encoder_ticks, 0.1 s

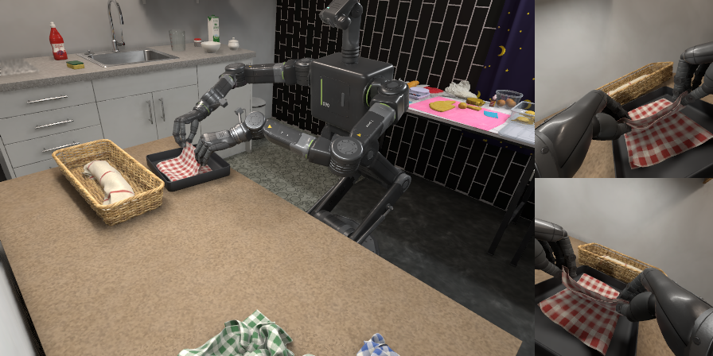R joints 85 55 -85 98 36 -30 72, 652 -202 75, 39 36 -85, 90 4 43, 0, tips 14 38 125, 21 51 126, 4 49 126, -12 47 121, -27 49 109. L joints 76 16 -72 87 18 -54 76, 655 -69 76, 37 -38 -85, -90 8 -43, 0, tips 15 -41 125, 22 -54 126, 4 -51 127, -12 -47 122, -28 -49 109. Torso joints 195. Base. Camera 1109 893 603, -53 -69 -50, -80 59 4
3017,2676,1078,3167,2455,1709,2864,0,14,38,125,21,51,126,4,49,126,-12,47,121,-27,49,109,2911,2227,1231,3036,2252,1430,2910,0,15,-41,125,22,-54,126,4,-51,127,-12,-47,122,-28,-49,109,195,0,0,2048

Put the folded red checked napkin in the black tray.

3013,2678,1079,3169,2452,1710,2866,0,17,58,118,20,39,121,5,42,123,-12,48,122,-27,49,109,2909,2229,1230,3038,2252,1431,2910,0,16,-62,117,20,-42,121,4,-43,123,-12,-47,122,-28,-49,109,195,0,0,2048
